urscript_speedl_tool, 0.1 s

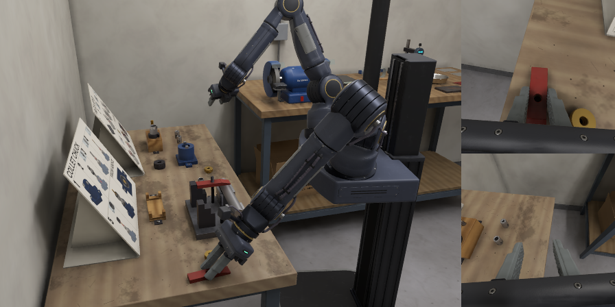R -62 496 1671, -35 68 65, 88 0 48, 42. L -57 675 821, -66 71 -24, -35 0 94, 26. Base. Camera 1542, 0 40 92, 100 0 0

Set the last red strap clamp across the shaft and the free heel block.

speedl(in_tool([-0.001, -0.002, -0.003, 0.00, 0.00, 0.00]), a=5) # right
rq_move(158) # right
speedl(in_tool([0.058, 0.037, -0.082, 0.00, 0.00, 0.00]), a=5) # left
rq_move(255) # left
set_base([0.000, 0.000, 0.00])
